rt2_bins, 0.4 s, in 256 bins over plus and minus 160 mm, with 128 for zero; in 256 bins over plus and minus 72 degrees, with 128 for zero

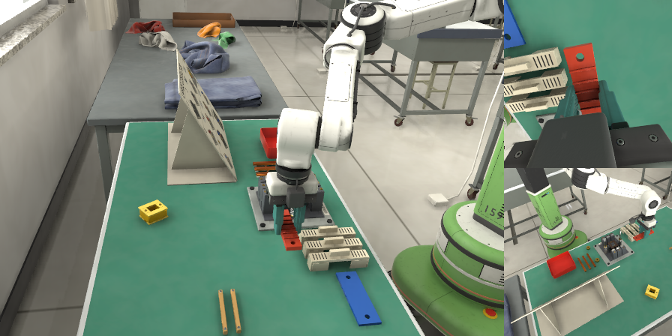R 949 43 81, 0 0 -100, 93 -37 0, 32. Base. Camera 1409 638 639, -46 -74 -49, -86 50 4

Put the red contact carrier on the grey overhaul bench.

0 129 130 91 128 128 128 255 128 128 128
